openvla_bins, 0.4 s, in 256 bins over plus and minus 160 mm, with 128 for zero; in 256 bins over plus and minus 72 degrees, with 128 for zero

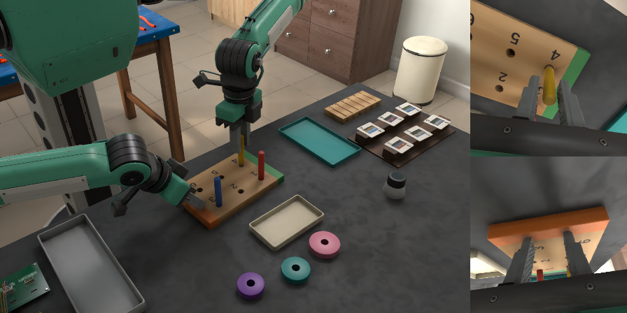R -89 88 918, 46 39 80, -67 -44 60, 36. L 12 -29 985, 3 79 61, 57 -52 64, 23. Camera 1464, -3 -79 -61

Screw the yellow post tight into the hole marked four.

128 128 128 128 128 128 83 128 128 128 126 61 76 53
